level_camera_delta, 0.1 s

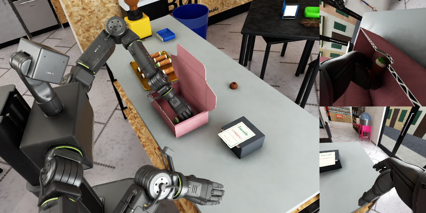R 41 652 323, 17 87 47, 94 0 -34, 81, tips 13 -10 103, 18 89 104, 3 90 105, -11 90 102, -24 88 86. L 4 793 720, 35 92 18, -45 0 89, 41, tips 12 -13 105, 17 -66 105, 3 -66 106, -10 -67 102, -23 -68 92. Base. Camera 812, -9 70 71, 99 13 0

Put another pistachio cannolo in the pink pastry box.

R500500500t500500500i500500500m500500500r500500500l500500500 L500475500500500500501t500500500i500500500m500500500r500500500l500500500 B500500500
